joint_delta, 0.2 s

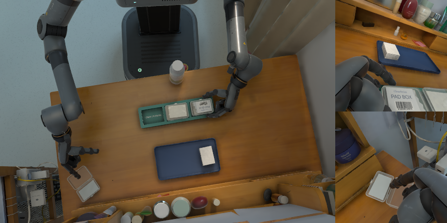R joints 11 36 -8 104 34 -63 88, 644 -289 95, 35 69 -64, 66 -66 -35, 70, tips 17 -12 122, 29 105 124, 6 44 75, -13 40 66. L joints -23 13 -2 127 50 -56 31, 451 173 32, 10 -82 -56, -97 -20 11, 38, tips 17 -8 124, 27 -80 125, 6 -45 63, -14 -43 56. Torso joints 595. Base. Camera 688 4 1449, -16 1 -99, 5 100 0

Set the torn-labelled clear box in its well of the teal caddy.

R500500500500500500500501t500500501i500501500m500501499r500500500 L500500500500500500500509t500506500i501491500m500501505r500501505
